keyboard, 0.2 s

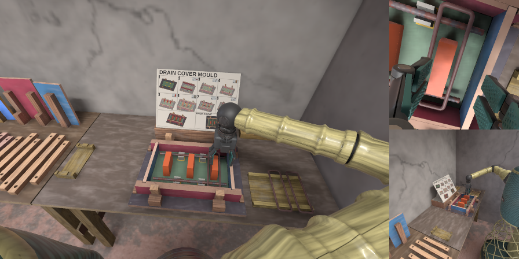R 128 599 488, 0 100 1, 100 0 -8, 67. Base. Camera 1492, 2 67 75, 100 -3 0

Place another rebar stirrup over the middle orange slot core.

> d37 r23 s11
